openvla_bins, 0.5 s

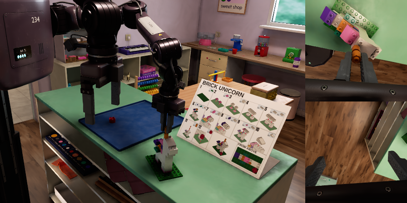R -117 17 640, -5 92 38, 34 -35 87, 110. L 49 97 962, -5 92 38, 77 28 -58, 14. Base. Camera 644, 5 -92 -38

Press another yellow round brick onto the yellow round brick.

128 128 128 128 128 128 255 127 135 131 128 128 128 0 128 128 128
